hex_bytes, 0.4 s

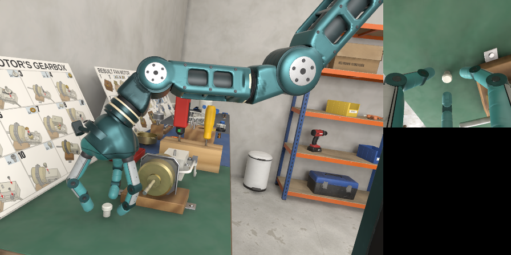R -125 244 427, 0 100 -1, 86 0 52, 51, tips 0 -33 152, 29 17 152, -30 17 152. Camera 1077, 3 20 98, 99 -13 0

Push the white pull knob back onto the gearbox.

8077FA859800800800E178008B18017697A98028977A9802
